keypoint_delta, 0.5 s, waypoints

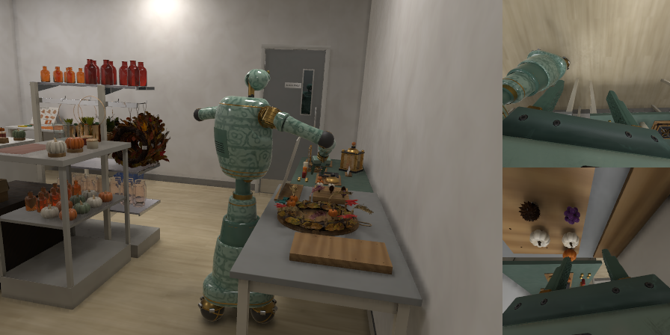R 448 526 2295, -10 88 46, -98 -2 -18, 58. L -102 359 2756, 0 100 0, 45 0 89, 80. Base. Camera 683, 1 22 98, 100 -4 0

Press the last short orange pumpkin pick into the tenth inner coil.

R523544593543500473543501530 L500500500
